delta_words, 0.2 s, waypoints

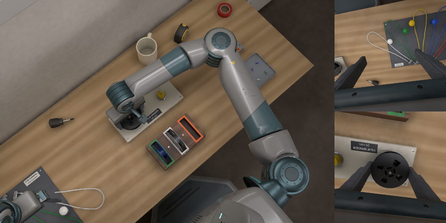R -133 1211 317, 1 100 0, -77 0 -64, 91. L -354 957 -22, 0 100 0, -78 0 -63, 128. Base. Camera 1265, 0 96 27, 100 0 0

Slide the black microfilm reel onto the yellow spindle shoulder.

R up 15 tipaway 0 close 10 B500500500
